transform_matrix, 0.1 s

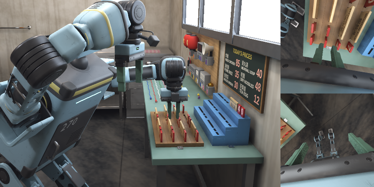R 415 -120 333, 0 0 -100, 0 -100 0, 110. L 444 238 109, 1 1 -100, 91 42 1, 22. Base. Camera 795 -901 541, -39 88 -27, 91 41 -1
right matrix: 1.000 0.000 0.000 0.415 0.000 -1.000 0.000 -0.120 0.000 0.000 -1.000 0.333; gripper: 0.110
left matrix: -0.425 0.905 0.008 0.444 0.905 0.425 0.011 0.238 0.006 0.011 -1.000 0.109; gripper: 0.022
base: 0.000 0.000 0.000

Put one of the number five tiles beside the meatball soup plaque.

left matrix: -0.425 0.905 -0.006 0.416 0.905 0.425 0.003 0.211 0.005 -0.004 -1.000 0.078
